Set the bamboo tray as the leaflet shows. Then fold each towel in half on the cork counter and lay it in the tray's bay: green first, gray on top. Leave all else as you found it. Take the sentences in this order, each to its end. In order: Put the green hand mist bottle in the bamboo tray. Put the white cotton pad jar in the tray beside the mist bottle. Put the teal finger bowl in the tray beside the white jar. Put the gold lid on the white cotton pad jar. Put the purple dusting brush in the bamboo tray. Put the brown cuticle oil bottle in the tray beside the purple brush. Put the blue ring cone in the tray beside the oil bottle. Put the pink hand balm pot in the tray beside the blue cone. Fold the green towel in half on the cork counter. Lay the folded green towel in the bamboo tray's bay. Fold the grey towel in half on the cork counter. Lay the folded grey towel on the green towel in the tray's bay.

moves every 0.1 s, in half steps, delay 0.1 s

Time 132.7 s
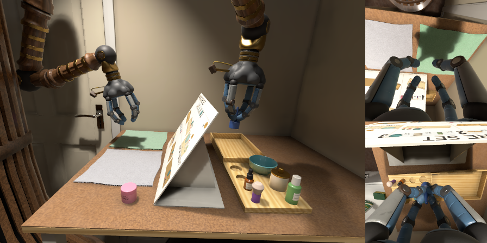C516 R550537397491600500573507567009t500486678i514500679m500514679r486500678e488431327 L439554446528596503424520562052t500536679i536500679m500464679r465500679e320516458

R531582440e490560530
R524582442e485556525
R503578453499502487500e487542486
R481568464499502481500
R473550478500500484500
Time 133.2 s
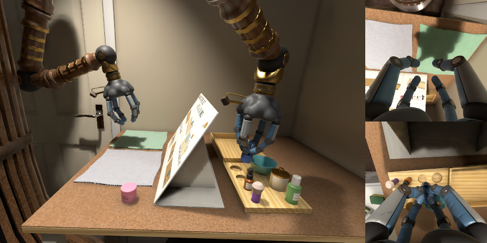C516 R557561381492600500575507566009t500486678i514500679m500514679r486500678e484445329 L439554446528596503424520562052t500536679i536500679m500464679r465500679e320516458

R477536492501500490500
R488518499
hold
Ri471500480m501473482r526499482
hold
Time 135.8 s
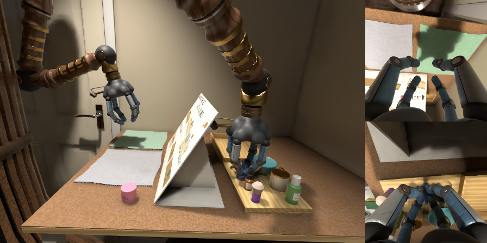C516 R553575379500600500575500566009t500486678i514500679m500515679r486500678e481452324 L439554446528596503424519562052t500536679i536500679m500464679r465500679e320516458

Rt500499500i501500500m500501500r499500500
Rt500499500i501500500m500501500r499500500
Rt500498499i502500499m500502499r499500499
Rt500498499i502500499m500502499r498500499
Rt500494499i507500499m500506499r494500499
Rt500495500i506500500m500505500
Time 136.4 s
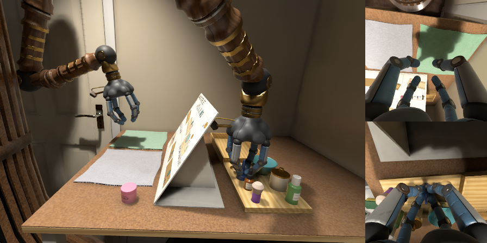C516 R554575379500600500574500567017t500481678i518500679m500518678r482500678e481452324 L439554446528596503424519562052t500536679i536500679m500464679r465500679e320516458

Ri504500500r496500500
R498488501i501500500
R498466501e508478494
R504444499499500504500e513468499
R520426502498500516500e514472539
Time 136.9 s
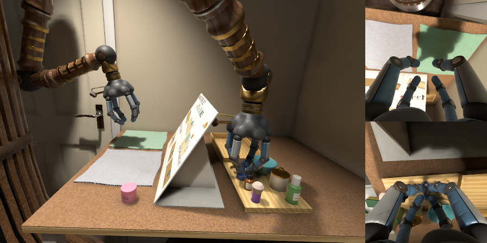C516 R554571379500600500574500567025t500478679i522500679m500522679r478500678e482450322 L439554446528596503424520562052t500536679i536500679m500464679r465500679e320516458

R527424493499500525500t500495500i505500500m500505500r495500501e515482566
R520434464501498525500t500489500i511500500m500511500r489500501
R507454429503498519500t500485500i516500500m500516500r484500500
R489474406506500510500t500488500
R476488392506500502500e486490403
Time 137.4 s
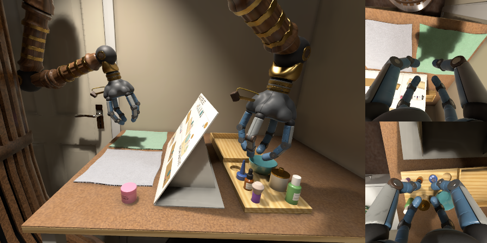C516 R558554366482598502573512568052t500464679i535500679m500536679r465500678e484444321 L439554446528596503424520562052t500536679i536500679m500464679r465500679e320516458

R470492386504498499500e477488396
R464490392506498500500e471490396
R455490400507500498500
R442490409505500495500
R426488421504500493500e441482384
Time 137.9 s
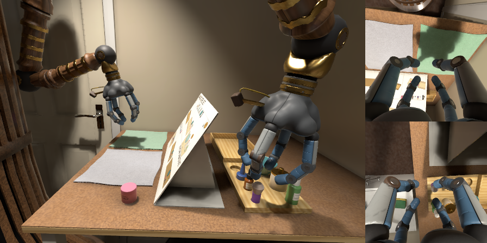C516 R547553337485599507572506569058t500461679i539500679m500539679r461500678e473440287 L439554446528596503424519562052t500536679i536500679m500464679r465500679e320516458

R412488434503500490500e434478388
R402488450503498490500e422480393
R394488464505498489500e419484403
R389490480503500488500e422480416
R388492494503500490500e424482429
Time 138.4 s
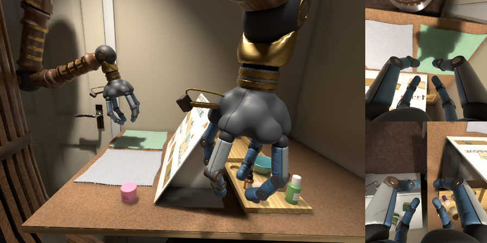C516 R524550323495599510572497570058t500461679i539500679m500539679r461500678e456434262 L439554446528596503424520562052t500536679i536500679m500464679r465500679e320516458

R388498506502498492500e433490444
R389508517500498492500e443500459
R394518531498500493500e459514476
R401524543497500497500e477524492
R408532553496498501500
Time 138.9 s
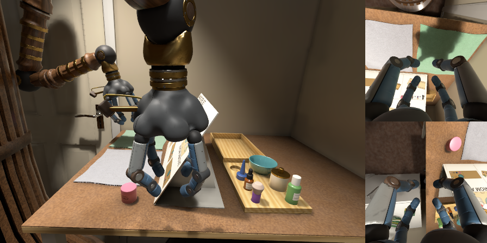C516 R494553327504599509571490570058t500461679i539500679m500539679r461500678e438432247 L439554446528596503424519562052t500536679i536500679m500464679r465500679e320516458

R416540562494498500500
R424546570493498502500
R432548574493498504500
R438548574492500506500
R448544569493500504500e535556553
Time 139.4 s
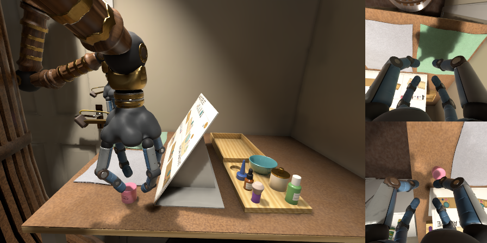C516 R472566347502600503570497571058t500461679i539500679m500539679r461500678e442450256 L439554446528596504424519562052t500536679i536500679m500464679r465500679e321516458

R463532550495498503500
R477518531497498503500
R487508515
R495500505500500500500
hold
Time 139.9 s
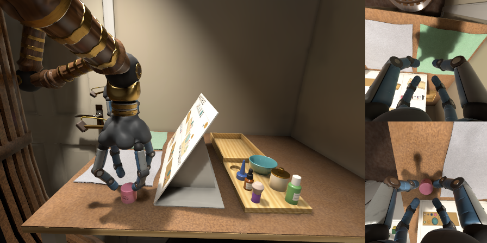C516 R466571354500600500569500572058t500461679i539500679m500539679r461500678e446457262 L439554446528596504424519562052t500536679i536500679m500464679r465500679e321516458

hold
hold
hold
R499500504
R499500504
hold
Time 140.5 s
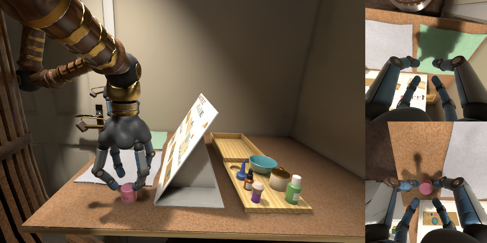C516 R466572354500600500569500572058t500461679i539500679m500539679r461500678e446457262 L439554446528596504424519562052t500536679i536500679m500464679r465500679e321516458

hold
R498512501
R498524501
R498526501
R498524501t500502500i497500500m500497500r502500500
R498520501t500504500i495500500m500495500r504500500
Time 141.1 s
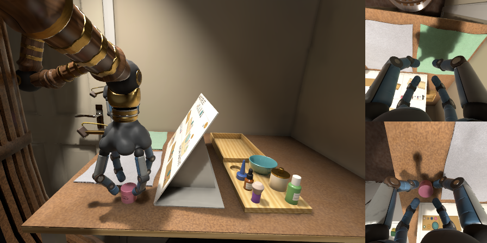C516 R466576354500600500569500572058t500461679i539500679m500539679r461500678e445459264 L439554446528596504424519562052t500536679i536500679m500464679r465500679e321516458

R499516502t500504500
Rt500504500i495500500m500495500r504500500
Rt500504500i495500500m500495500r504500500
R498498501t500504500i495500500m500495500r504500500
Rt500504500i495500500m500495500r504500500
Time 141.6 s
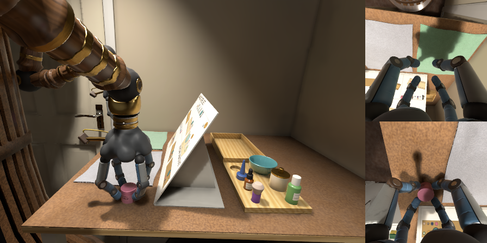C516 R466580354500600500569500572046t500467679i532500679m500533679r466500678e445461265 L439554446528596504424519562052t500536679i536500679m500464679r465500679e321516458

Rt500504500i495500500m500495500r504500500
Rt500499500i499500500m500495500r504500500
Rt500501500i498500499m500498499r500501500
Rt500508496i488500494m500489494r510501495
Rt500515493i478500489m500480489r519501490
Rr519500491
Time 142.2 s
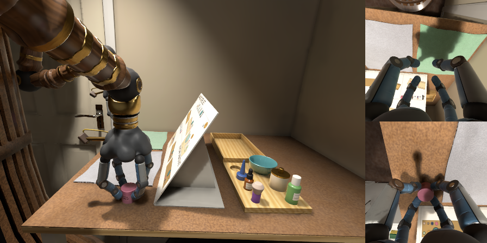C516 R466580354500600500569500572039t500470679i529500679m500528679r470500679e445461264 L439554446528596504424519562052t500536679i536500679m500464679r465500679e321516458

R498488501t500514494m500480490r519500491
R499466502t500515493i477500488m501477488r522500489
R507440506t500517491i474500486m501474486r524500487
R520420512t500516492i476500487m501476487r522500488
R529408516499502502500t500513494i480500490m500480490r519500491e532450498
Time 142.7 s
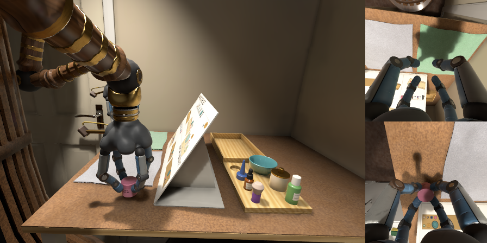C516 R467573355500600500569500572036t500471678i527500678m500527678r471500678e446458263 L439554446528596504424519562052t500536679i536500679m500464679r465500679e321516458

R536404518t500515492i477500488m500477488r521500489e536448504
R540404521t500517491i474500486m500475486r524500487e535450508
R542406522500502500500t500518490i473500485m501473485r525500486e533452509
R544406522t500518491e532452511
R546408521499502502500e534452513
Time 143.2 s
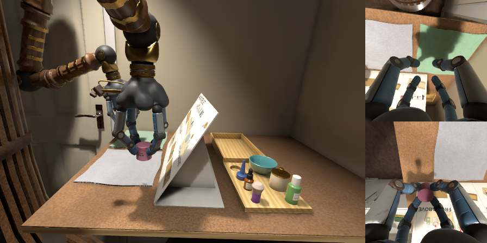C516 R479544360500600500571500571036t500471678i527500678m500527678r471500678e456442264 L439554446528596504424519562052t500536679i536500679m500464679r465500679e321516458

R552410521e533452515
R558414522502502501500e532454519
R563418522502502501500e531458523
R567424521501502502500e532458526
R573428520t500515492i477500487m501477487r522499489
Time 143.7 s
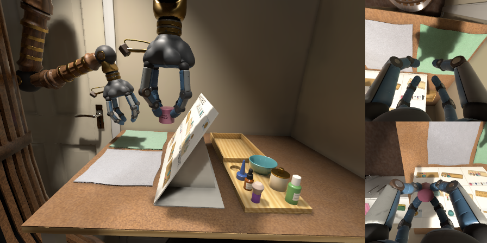C516 R493523365499600501572500570036t500471678i527500678m500527678r471500678e462431268 L439554446528596504424519562052t500536679i536500679m500464679r465500679e321516458

R575432521502504501500t500513494i480500490m501480490r518499491
R581440522t500512494i481500491m501481491r517499492
R585448522502504501500t500514493i478500489m501479489r520499490e534476543
R591466525t500513493i480500490m501481490r518499491e537482552
R594490528501504502500t500513494r517499492e541496563
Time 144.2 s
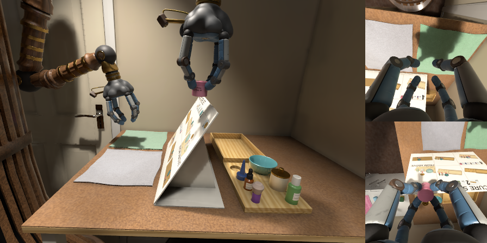C516 R518504371496600503574501567036t500471678i527500679m500527678r471500678e473421280 L439554446528596504424519562052t500536679i536500679m500464679r465500679e320516458

R588520533501504504500m501480490r518499491e538518571
R580546535501504504500t500516492i477500488m501477488r521499489e535532576
R566568533501502504500t500518491i474500486m501475486r524499488e530540577
R554582530499502502500i473500485m501474485r525499487e525546575
R546588527499502502500e518552576
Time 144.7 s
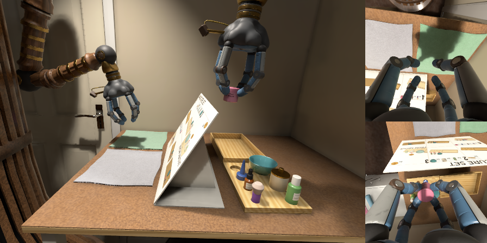C516 R541515380489599504576505565036t500471678i527500679m500527678r471499678e482430301 L439554446528596504424519562052t500536679i536500679m500464679r465500679e320516458

R538592527499502504500e515552581
R534596526499502504500e511552586
R532598526499502502500e508554591
R530592525499502502500e504548597
R525582522
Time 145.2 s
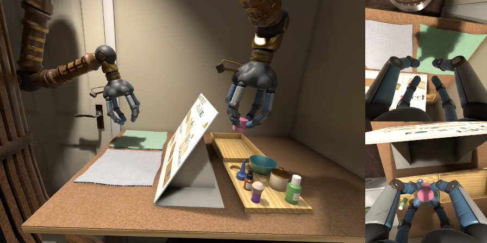C516 R552541388483599504577510564036t500471678i527500679m500527678r472499678e484443325 L439554446528596504424519562052t500536679i536500679m500464679r465500679e320516458

R524574519498500499500
R516576519497500495500
R506580522495502488500
R494568515493502479500
R481546509493502473500e494514448
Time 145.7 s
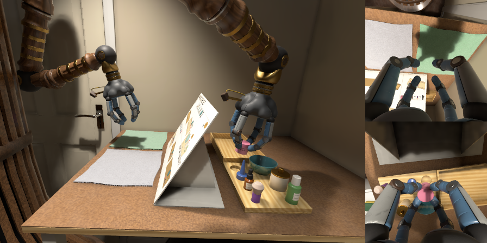C516 R557561393484599503577510563036t500471678i527500679m500527678r472499678e482452344 L439554446528596504424519562052t500536679i536500679m500464679r465500679e320516458

R472536503496500476500e496508441
R478536498500500485500
R486534498i474499485m501475486r524499487
R494518500t500513494i481499491m501482492r517499492
hold
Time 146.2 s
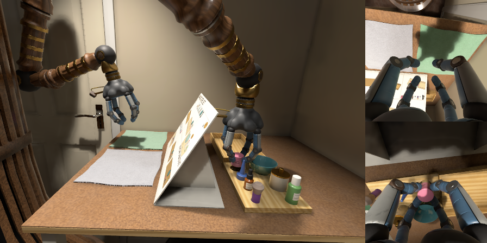C516 R553572394500600500579500562036t500471678i527500678m500527678r472499678e480456334 L439554446528596504424519562052t500536679i536500679m500464679r465500679e320516458

hold
Rm501482491
hold
hold
R497496497
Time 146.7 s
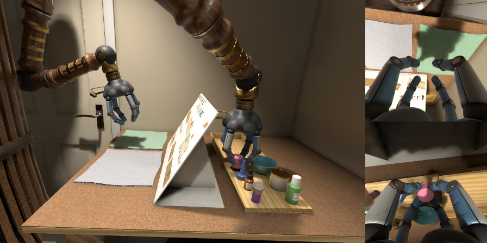C516 R553573394500600500579500562036t500471678i528500679m500527679r471499678e480457334 L439554446528596503424520562052t500536679i536500679m500464679r465500679e320516458

R497496497
R497498497
hold
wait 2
R498498501
R498502501
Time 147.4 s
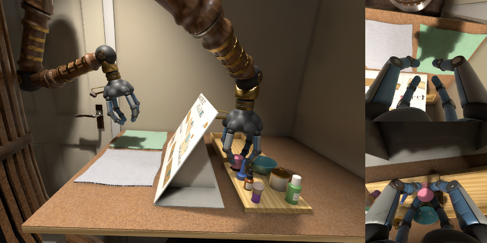C516 R553573394500600500579500562036t500471678i528500679m500527679r471499678e480457333 L439554446528596503424520562052t500536679i536500679m500464679r465500679e320516458

R498506501
R498508501
R498508501
R496506499
R496506499
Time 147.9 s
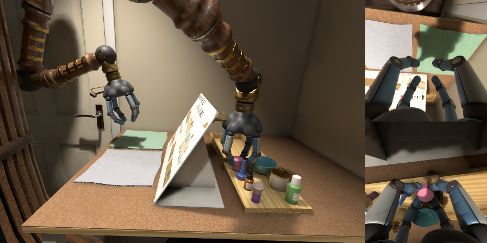C516 R553575394500600500579500562036t500471678i528500679m500527679r471499678e479458336 L439554446528596503424519562052t500536679i536500679m500464679r465500679e320516458

R498506499
R498508499
R498508499
R496504501
R496500501
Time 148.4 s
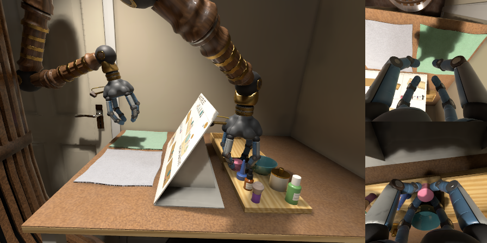C516 R553578394500600500579500562036t500471678i528500679m500527679r471499678e479460337 L439554446528596503424519562052t500536679i536500679m500464679r465500679e320516458

hold
hold
R498498499500498500500t500510496i486500494m500487494r512499495
Rt500503499i496500499m500496499r504500499
Rt500499500i501500500m500501500r499500500
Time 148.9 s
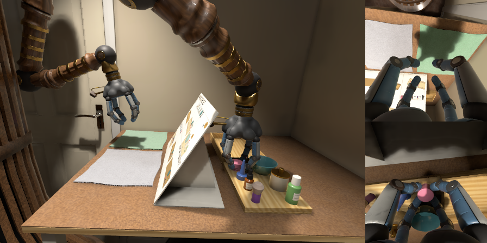C516 R553578394500600500578500563037t500471679i528500679m500527679r471499678e479460338 L439554446528596503424520562052t500536679i536500679m500464679r465500679e320516458

R496498501t500499500i501500500m500501500
Rt500498499i502500499m500502499r498500499
Rt500498499i502500499m500502499r498500499
Rt500495500i507500500m500507500r495500500
Ri506500500m500506500
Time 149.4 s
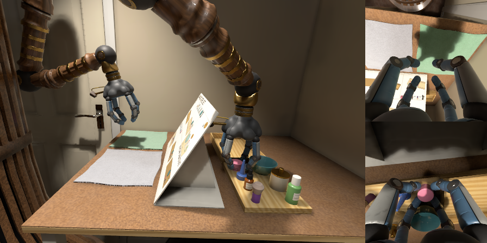C516 R553578394500600500578500563043t500468678i530500679m500530678r468499678e479460338 L439554446528596503424519562052t500536679i536500679m500464679r465500679e320516458

R498492499t500498500r497501501 L497498503
R498474499 L500502516499502502500
R500450500499498502500e513472489 L503506534501504504500
R515426506499498510500e519462528 L506510547500506506500
R527408516498500520500e516458577 L508512554500506506500
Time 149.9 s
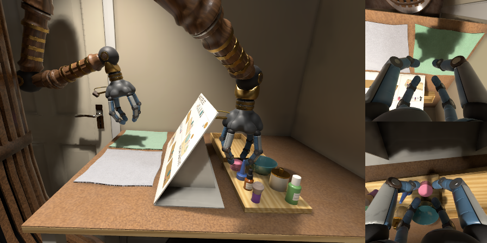C516 R554571394499600500577501563051t500465678i536500679m500535679r464500679e480457335 L440555451525597503425518564052t500536679i536500679m500464679r465500679e321516458

R511398528499500518500e517454557 L508512560500506508500
R488396534499498510500e519452505 L506512562500506508500
R473394530499498502500e518448466 L507510556500506506500
R463396527499500498500e513448454 L506508554500504506500
R460396524499500496500e512446458 L506508554500504506500
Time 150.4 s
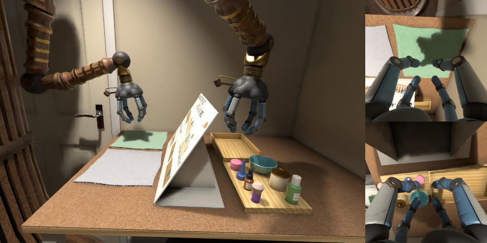C516 R552541403490600499577508563051t500465678i536500679m500536679r464500679e486440334 L442559469518598501428513568052t500536679i536500679m500464679r465500679e329519458

R458400526502500494500e512450464 L505512555500506508500
R454402531501498496500e507448469 L507512558500506508500
R449406534499498496500 L509510557500506506500
R438416537499500496500 L507508548501504504500
R423430539500500494500 L503506534501504504500
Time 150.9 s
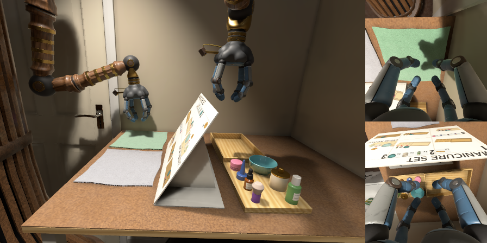C516 R539515411497600499577503564051t500465678i536500679m500536679r464500679e488426323 L444562484512599499431509572052t500536679i536500679m500464679r465500679e338521459

R410452539500498494500e501476490 L500502516
R399476541501498496500e502486501
R396502538501498496500e501502504 L496500499
R397522536501498498500e500514508
R400536532501498498500
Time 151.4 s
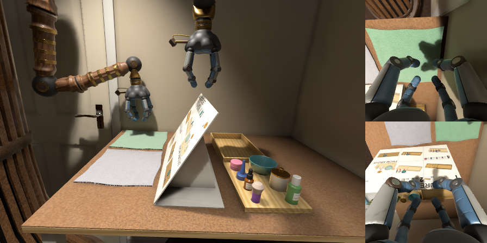C516 R516510420503600499576498565051t500465678i536500679m500536679r464500679e488422321 L444563486510599499432508573052t500536679i536500679m500464679r465500679e340521459

R402548531
R407552530501498498500e498536522
R407554528e498534529 L498498499
R409556529501498498500e497538532
R409558529501498498500e495542540
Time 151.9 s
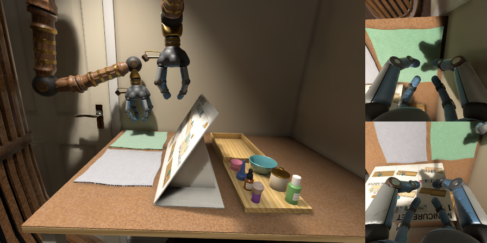C516 R490524429506600499575496566051t500465678i536500679m500536679r464500679e488430326 L444563486510599499432508573052t500536679i536500679m500464679r465500679e340521459

R411558527501498498500e493544542
R413562530501498498500e490548543
R415564530501498498500e489550549
R417564529501498498500e486550550
R417564529501498498500e482552551
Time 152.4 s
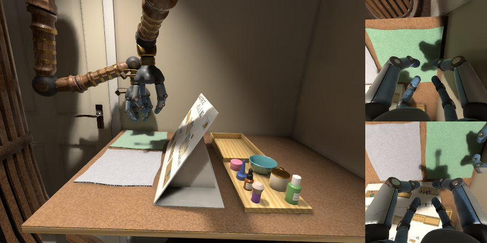C516 R466542437508600499574495567051t500465678i536500679m500536679r464500679e485443339 L444563486510599499432508573052t500536679i536500679m500464679r465500679e340521459

R417566529501498496500e478554550
R422566528e475552553
R428564526501500498500e473548551
R445548520e479536538
R462532510
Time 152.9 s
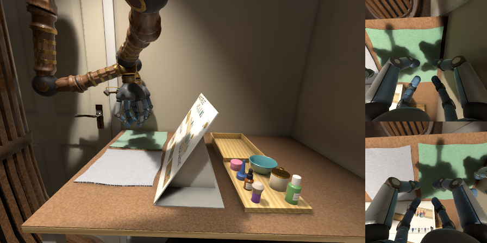C516 R445560445510599499573493568051t500465678i536500679m500536679r464500679e479457354 L444563486510599499432508573052t500536679i536500679m500464679r465500679e340521459

R481514503
R494502498
hold
hold
hold
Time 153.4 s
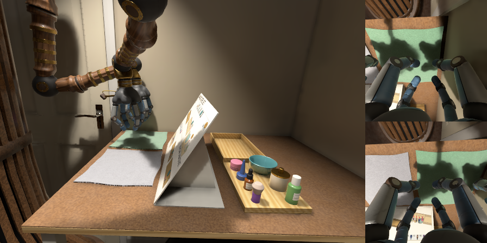C516 R442563446510599499573493568051t500465678i536500679m500536679r464500679e477460357 L444563486510599499432508573052t500536679i536500679m500464679r465500679e340521459

hold
L499498496
R501500498 L500498494
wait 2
R499498498 L497500497
hold
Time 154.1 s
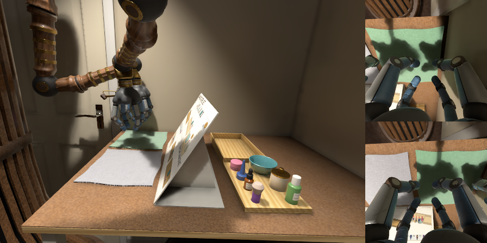C516 R443563446510599499573493568051t500465678i536500679m500536679r464500679e477460357 L444563486511599499432508573052t500536679i536500679m500464679r465500679e340521459

R501504498 L501504498501500502500
R509520498501500502500 L509520498501500504500
R520540502500500508500 L518538501500500508500
R529558502501500513500e490520491 L528556504501500511500
R531566502503500513500e488524492 L528566504503502511500
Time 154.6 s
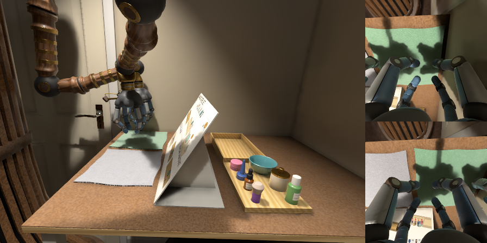C516 R446569447506600499573496568051t500465678i536500679m500536679r464500679e475464356 L447569486506600499432504573052t500536679i536500679m500464679r465500679e346522459

R522560502502500509500e487526496 L518560501502502509500
R508548500e485524502 L506546500501500504500
R499534498502500501500e489516501 L499532498
R497520497 L497520497
hold
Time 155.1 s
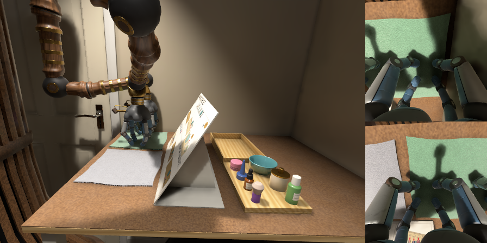C516 R450583447500600499573500568051t500465678i536500679m500536679r464500679e472468356 L451583487499600500432500574052t500536679i536500679m500464679r465500679e351522460

hold
R499502498t500503500i497500500m501496500r504499500 Lt500496500i496500500m500504500r504500500
Ri496500500r505500500 Lt500495500r505500500
Rt500504500m500495500 Lt500495500i495500500m500505500
Rt500504501i495500500m500495500r505500500 Lt500495500i495500500m500505500r505500500
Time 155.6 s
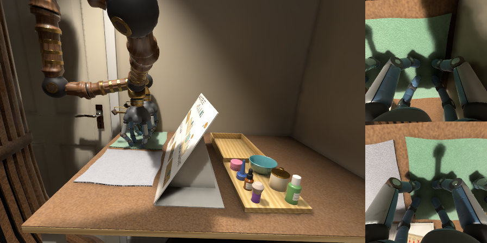C516 R450584447500600500573500568048t500467678i535500679m500534679r466500679e472469356 L451583487500600500432500574048t500534679i534500679m500466679r466500679e350522460

Ri495500500m500495500r505500500 Lt500495500i495500500m500506500r505500500
Rt500504501i495500500m500494500r506500500 Lt500494500i494500500m500506500r505500500
Rt500506500i494500500m500493500r506500500 Lt500494499i494500499m500502499r506500499
Rt500506499i493500499m500493499r506500499 Lt500494500i494500500r506500500
Rt500507499i493500499m500497498r506500499 L496504501t500494500i494500500r506500500
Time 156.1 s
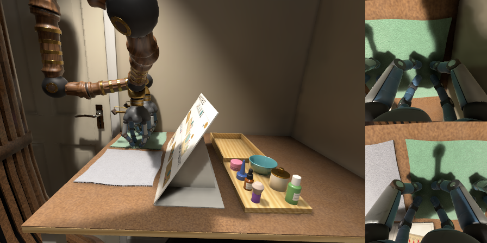C516 R450583448500600500573500568039t500472680i531500680m500530680r472500679e472469356 L451583487500600500432500574039t500526679i528500679m500468680r472500679e350522460

Rt500506500i493500499r506500500 Lt500495500i494500499r505500500
Rt500505500i493500499m500499499r505500500 Lt500494499i492501498r506500499
Rt500505500i498499499r505500500 Lt500494499i497501498r506500499
Rt500506499r506500499 Lt500494500r506500500
Rt500506500r506500500 Lt500495500r506500500
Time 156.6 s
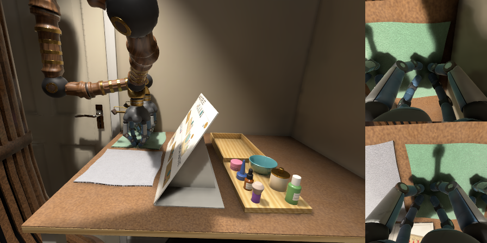C516 R449583448500600501573500568028t500480679i527501680m500528679r479500679e472469356 L451583487500600500432500574031t500519679i524499680m500468679r479500679e350522460

Rt500506500r506500500 Lt500495500r506500500
Rt500506500r506500500 Lt500494500i499501500r502500499
Rt500507499r502500499 Lt500494500i500501500
Rt500507499 Lt500493499
Rt500505498i495499498m499496499r507499497 Lt500495497i495501498m500506498r507501497
